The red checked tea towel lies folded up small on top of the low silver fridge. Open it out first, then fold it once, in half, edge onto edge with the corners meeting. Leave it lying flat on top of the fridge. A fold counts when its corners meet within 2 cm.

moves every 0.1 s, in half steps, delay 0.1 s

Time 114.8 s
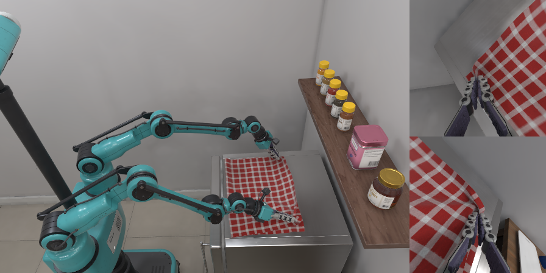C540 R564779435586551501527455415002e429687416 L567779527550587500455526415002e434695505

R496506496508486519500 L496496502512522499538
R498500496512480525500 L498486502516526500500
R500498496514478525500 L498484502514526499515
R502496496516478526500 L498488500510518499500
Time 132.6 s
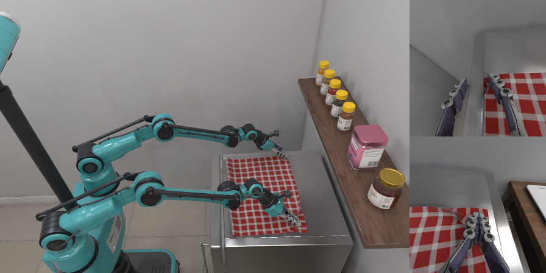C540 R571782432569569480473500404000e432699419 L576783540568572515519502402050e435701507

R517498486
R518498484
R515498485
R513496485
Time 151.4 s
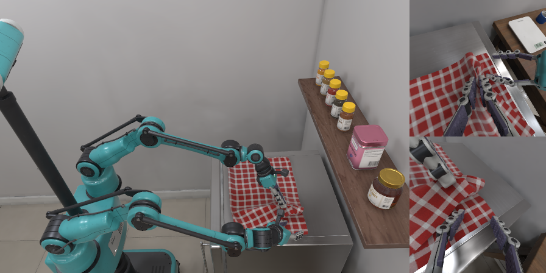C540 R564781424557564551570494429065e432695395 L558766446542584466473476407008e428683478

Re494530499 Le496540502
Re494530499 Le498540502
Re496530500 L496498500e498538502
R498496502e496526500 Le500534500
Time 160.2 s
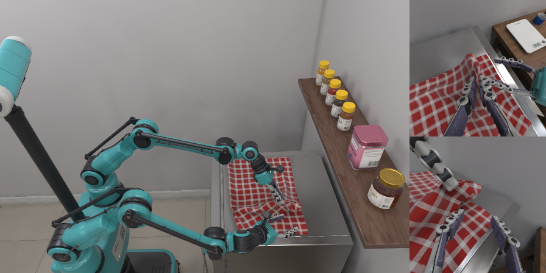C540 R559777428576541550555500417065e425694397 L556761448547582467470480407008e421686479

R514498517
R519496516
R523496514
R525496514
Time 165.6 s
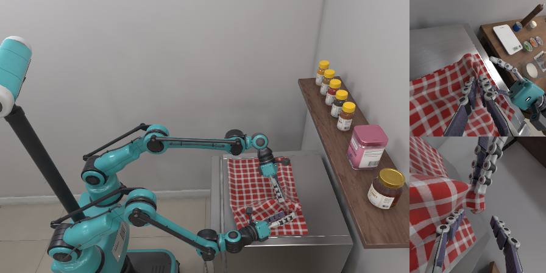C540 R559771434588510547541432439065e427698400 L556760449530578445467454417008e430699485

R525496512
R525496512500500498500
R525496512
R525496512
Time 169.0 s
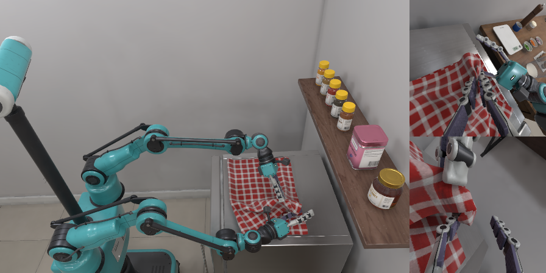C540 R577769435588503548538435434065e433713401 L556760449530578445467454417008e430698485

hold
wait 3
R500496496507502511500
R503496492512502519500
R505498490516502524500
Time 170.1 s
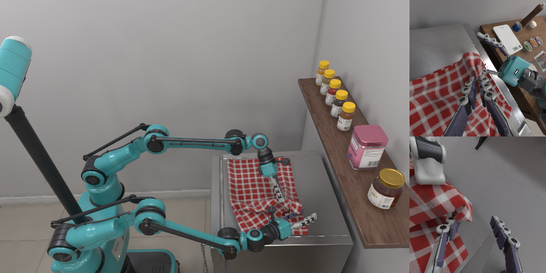C540 R579769432587512548547451427065e433710399 L556760449530578445467454417008e430698485

R508498485518506522500
R508498485516504520500
R506498484515504515500
R506498484511504511500
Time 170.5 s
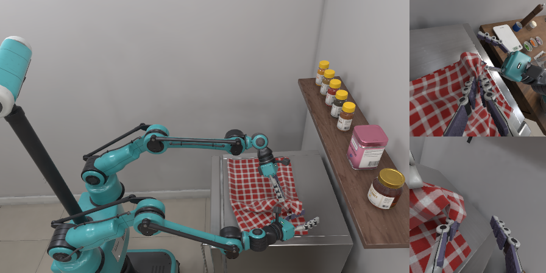C540 R581770430586519547551466421065e433710398 L556760449530578445467454417008e430698485

R505496486509504509500
R505496486507502507500
R505496486
R503496490504500502500
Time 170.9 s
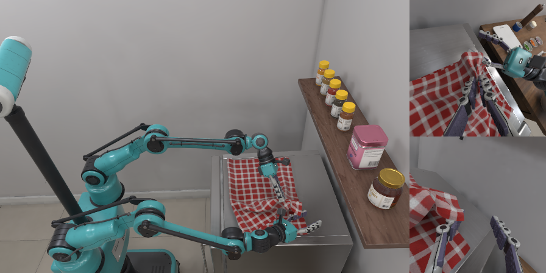C540 R582770427586522546551475418065e433710397 L556760449530578445467454417008e430698485

hold
hold
hold
R491494505
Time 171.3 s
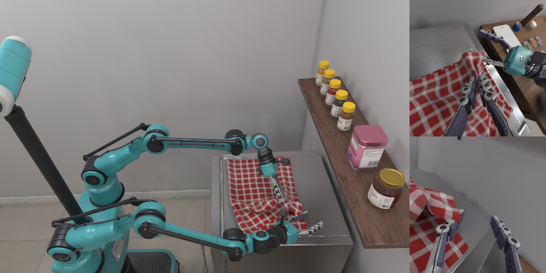C540 R583770426586522547551477417065e433711397 L556760449530578445467454417008e430698485

R487494511
R483494514
R481494514
R483494514
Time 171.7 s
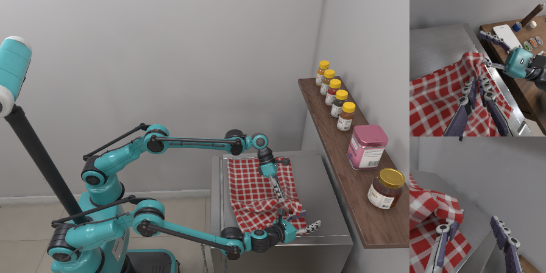C540 R581770428586522547551477417065e432709397 L556760449530578445467454417008e430698485

R483494514
hold
hold
hold
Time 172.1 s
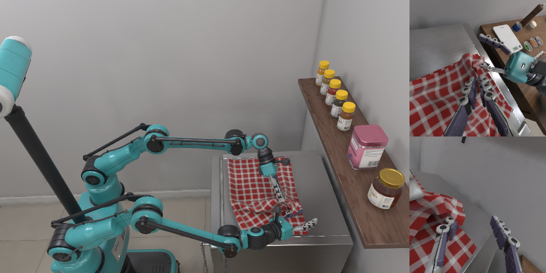C540 R578769430586522547551477417065e431706398 L556760450530578445467454417008e430699485

R498496500
hold
R498494500496500498496
R496492502487496493500
R495488506475494486489
R493486509466492479500
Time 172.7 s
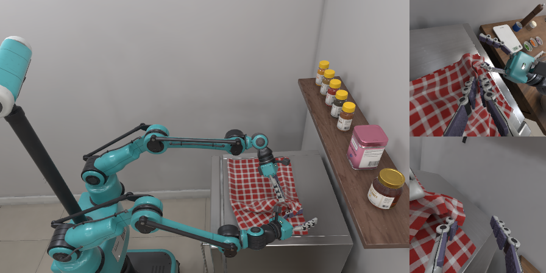C540 R578769430586522547551474418064e431706399 L556760449530578445467454417008e430698485

R491486511464490476492
R491488511464490476500
R491490511464490476492
R491492511462492476500
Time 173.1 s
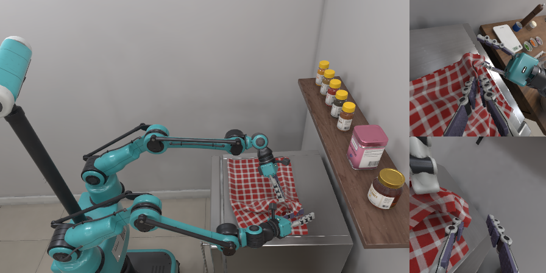C540 R577767432586521547550450429046e430705399 L556760449530578445467454417008e430699485

R491494511462492476491
R493494509464492478500
R493496507468492481492
R493498507475494484500
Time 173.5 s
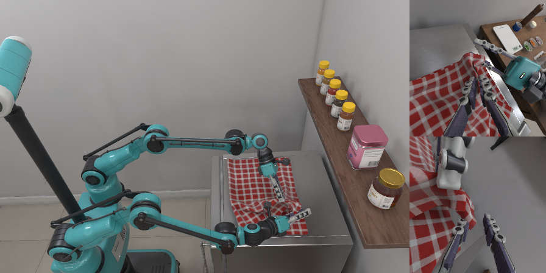C540 R576767434586519547545428446029e430704400 L556760450530578445467454417008e430699485

R493500505483496486492
R493504505491498491500
R494504503496500496487
R493504505
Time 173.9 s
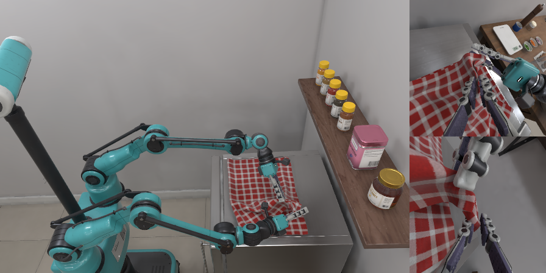C540 R575767435587517547539419457013e430704401 L556760450530578445467454417008e430699485

R494504503500500500500
hold
hold
R498498500
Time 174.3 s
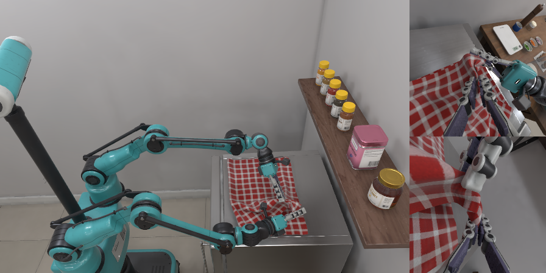C540 R574769436587517547539418458000e430705401 L556760450530578445467454417008e430699485

hold
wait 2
R500500500486498495500
R502506498475494490500 L498498498502498498500
R504510498467492487500 L500500496504498496500
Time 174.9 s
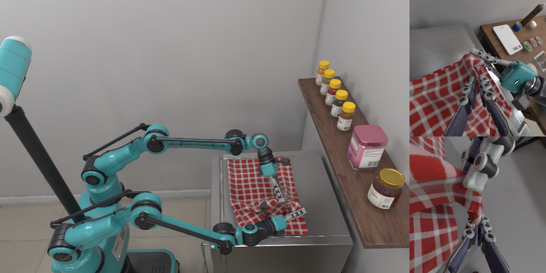C540 R574769436587517547539417459000e430705401 L556760449530578445467454417008e430699485

R506512497465492487500 L501500494507498495500
R506514497465494487500 L499500494507498495500
R506514497467494487500 L498500496507498495500
R506516497469494487500 L498504496507496493500
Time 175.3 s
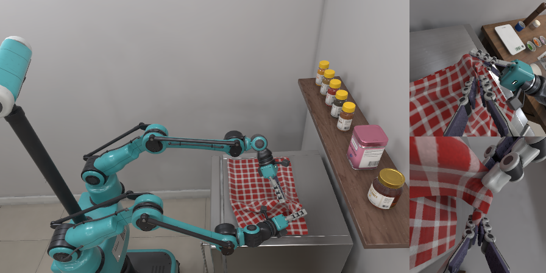C540 R576772435586520547533408479000e431707401 L557761449533579448467458415008e429697484

R506518497469492487500 L500506496
R506520497469492487500 L500508496507496493500
R507520495471492489500 L500508496507498495500
R507518495475494492500 L499510494507498493500
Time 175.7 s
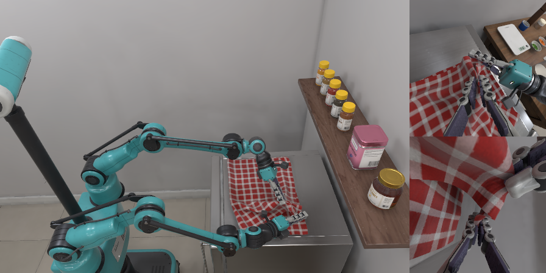C540 R577776435586522547525403499000e433710401 L557763448537579452467462413008e427694483

R507514493480496494500 L499510494509498495500
R507512495486498495500 L499514494509496495500
R509510495 L498516496509496495500
R509508495 L500522496509496495500
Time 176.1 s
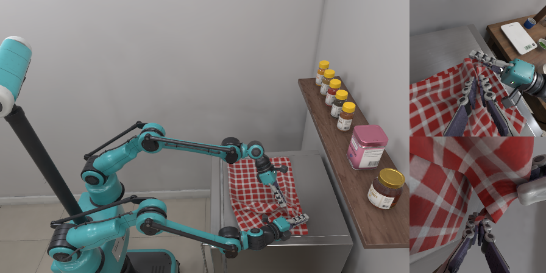C540 R578779434585524547521403513000e434713401 L558766447541580456468468411008e427693481

R509506495 L500526496508498497500
R506504497498500500500 L499528494508498497500
R506502497 L498528496508498497500
R504500496 L498526496508498499500
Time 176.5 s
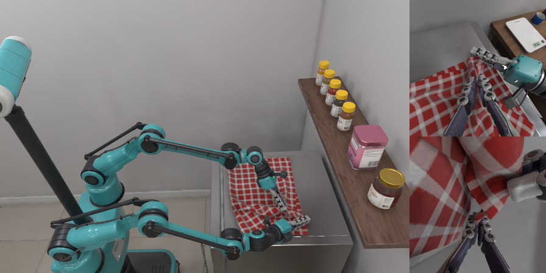C540 R580781433585524547520403514000e434716400 L558771446544581461469473409008e427693480

R502498496 L500526496508498499500
R502498498 L502526496508498499500
R502498498 L500526496508498499500
R502496498 L500526496508498499500
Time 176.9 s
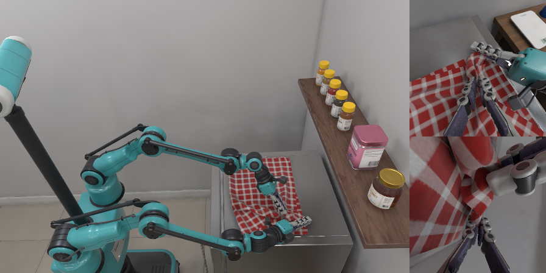C540 R581782433585525547520403515000e435717400 L559777445545582466469478407008e427695478

R502496498 L500524496508498501500
L500514498
L498504500
hold
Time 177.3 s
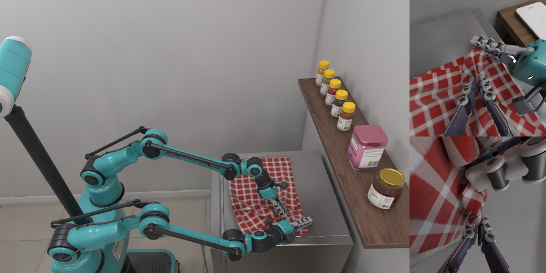C540 R582782432585525547520403515000e435718400 L559781445545584470471482406008e429697476

hold
R498496500 L498498500
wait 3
L500498500
hold
hold
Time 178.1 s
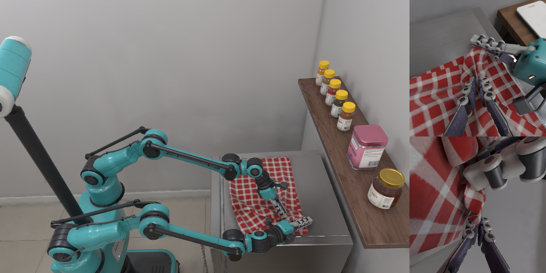C540 R582782432585525547520403515000e435718400 L559781445545584470471483406008e429697476

L498498500
hold
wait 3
R498494500499502510500 L498492500
R498494500498502520500 L498488500
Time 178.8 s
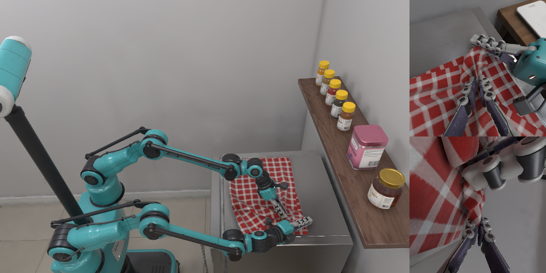C540 R582782432585525547520403515000e435718400 L559782445545584470471483406008e429698476

R498492502497504528500 L498484500
R498492500497506532500 L500484502
R496492500497506532500 L500484502
R496492498497506532500 L500484502
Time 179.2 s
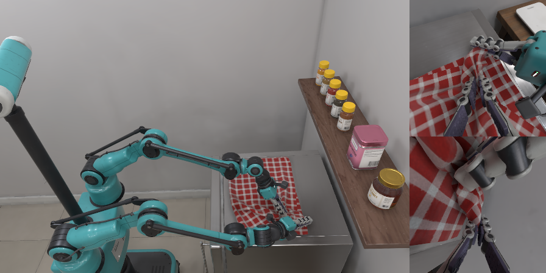C540 R582781432581540544537408515000e434714400 L559780445545584470471483406008e428697476

R496494498497506530500 L498484500
R496494498497508530500 L500484500
R494494497495508530500 L500484500
R496492498495508530515 L500486500
